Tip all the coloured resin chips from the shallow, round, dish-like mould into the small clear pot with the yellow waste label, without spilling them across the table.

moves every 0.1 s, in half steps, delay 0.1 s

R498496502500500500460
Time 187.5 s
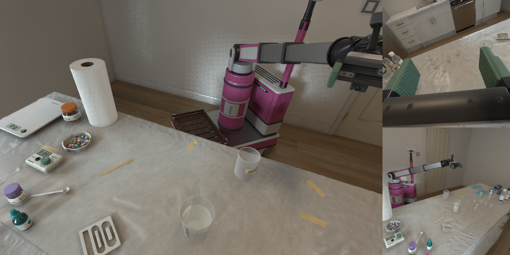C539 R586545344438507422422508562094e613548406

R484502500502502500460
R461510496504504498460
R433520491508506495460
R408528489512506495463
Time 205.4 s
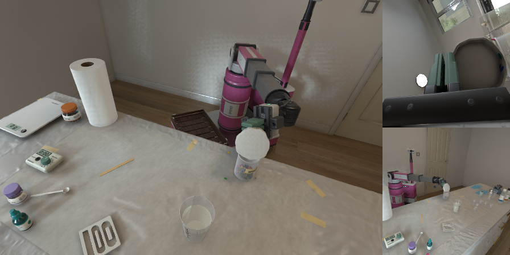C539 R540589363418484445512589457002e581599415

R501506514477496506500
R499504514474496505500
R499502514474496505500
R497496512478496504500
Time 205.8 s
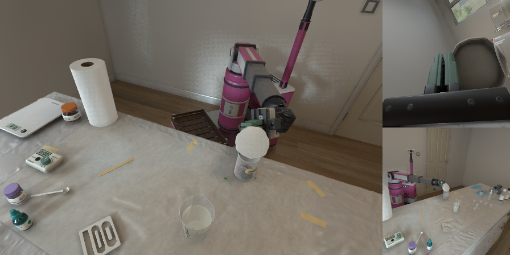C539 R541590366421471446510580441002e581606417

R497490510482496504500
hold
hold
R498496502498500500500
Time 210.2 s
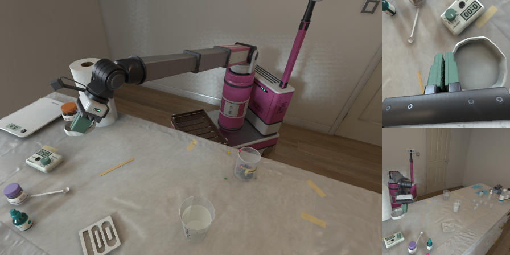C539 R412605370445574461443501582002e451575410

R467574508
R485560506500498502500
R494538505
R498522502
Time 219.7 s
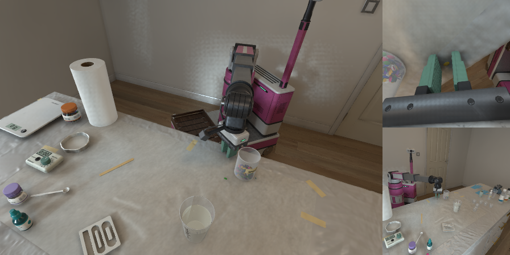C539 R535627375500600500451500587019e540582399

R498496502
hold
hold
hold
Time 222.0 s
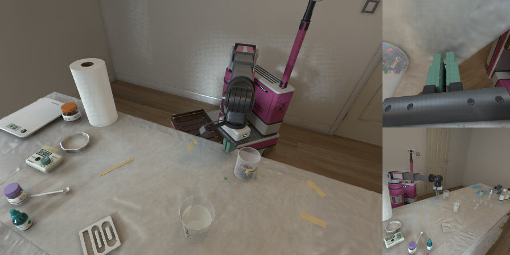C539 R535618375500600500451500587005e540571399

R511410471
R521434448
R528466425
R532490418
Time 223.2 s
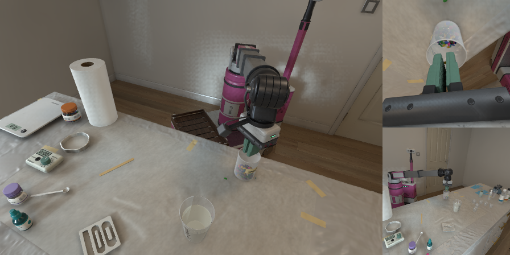C539 R544603353500600500451500587005e548559378

hold
hold
hold
hold
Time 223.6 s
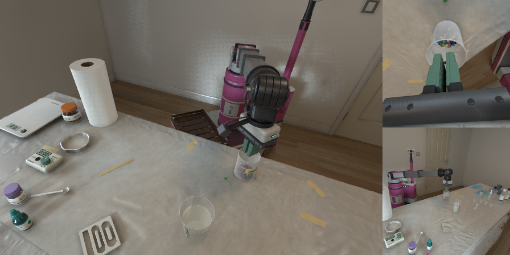C539 R544603353500600500451500587005e548559378

hold
hold
hold
hold
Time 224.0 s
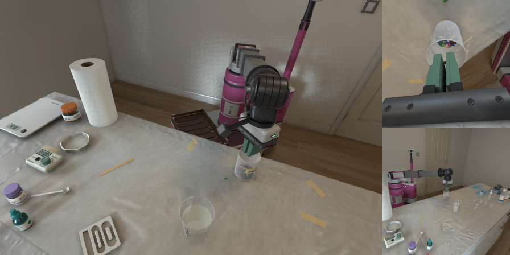C539 R544603353500600500451500587005e548559378

hold
hold
hold
hold
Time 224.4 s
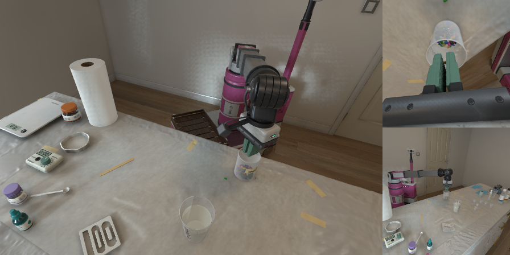C539 R544603353500600500451500587005e548559378

hold
hold
hold
hold
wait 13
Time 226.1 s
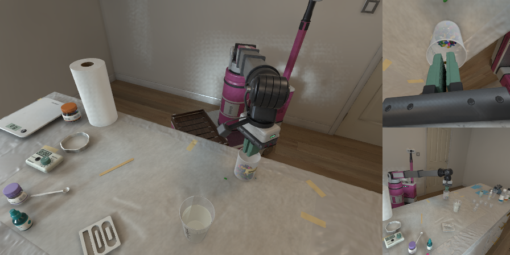C539 R544603353500600500451500587005e548559378

R498496502500500500524
hold
hold
hold
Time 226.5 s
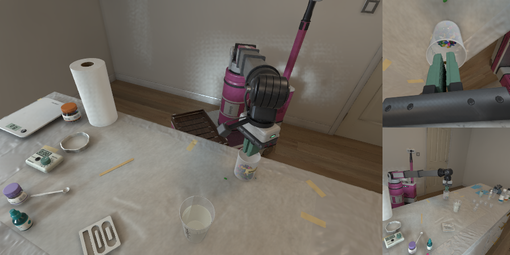C539 R544603353500600500451500587026e548559378

hold
hold
hold
hold
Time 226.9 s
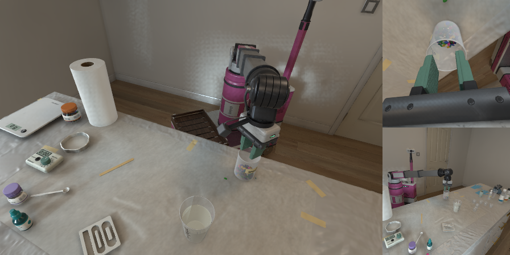C539 R544603353500600500451500587029e548559378

R500486502
R501466506
R502446516
R506430534
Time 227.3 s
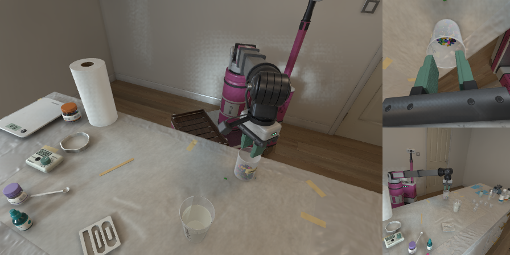C539 R544599354500600500451500587029e548554379

R509430547
R509444549
R506466540
R502484522
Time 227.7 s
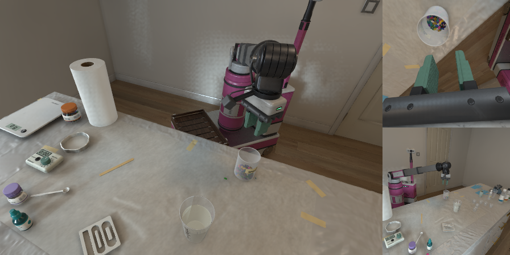C539 R546586363500600500451500587029e550544387

hold
hold
hold
hold
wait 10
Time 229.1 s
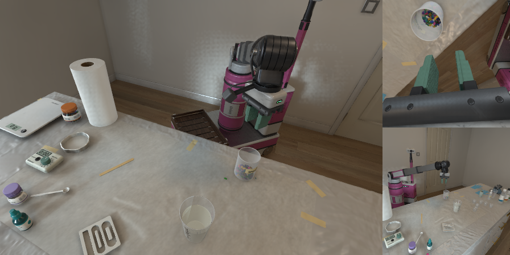C539 R546586364500600500451500587029e550543388

hold
hold
hold
hold
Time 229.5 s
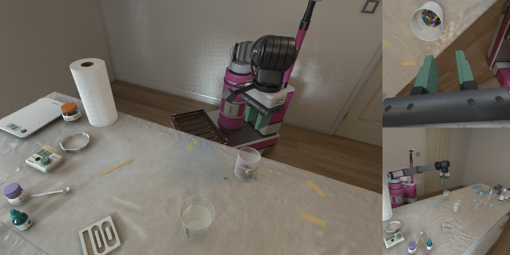C539 R546586364500600500451500587029e550543388

done
